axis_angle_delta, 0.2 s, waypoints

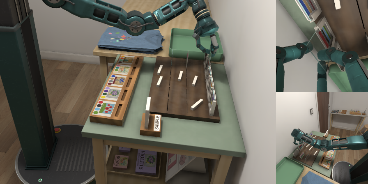R 728 -39 137, 28 0 -96, -35 93 -10, 20, tips 0 -27 152, 0 0 146, -24 14 153. Base. Camera 376 -1119 649, 4 83 -56, 100 -2 3

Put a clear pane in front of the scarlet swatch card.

position: 0.0 0.2 -1.2; rotation: -0.98 -0.05 -0.20 1.3; gripper: 2.2; thumb: 0.0 0.3 -0.1; index: -0.7 -0.5 -0.6; middle: 0.3 -0.2 -0.1
base: 0.0 0.0 0.0
